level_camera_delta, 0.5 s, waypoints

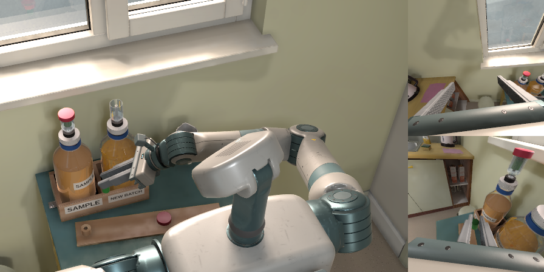R -203 1393 1170, -78 62 8, 10 0 99, 20. L -512 974 942, -43 59 69, 87 5 49, 128. Base. Camera 1598, 3 72 69, 100 -5 0

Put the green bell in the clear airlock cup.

R516312589501505500495 L500500500500500500500 B500500500
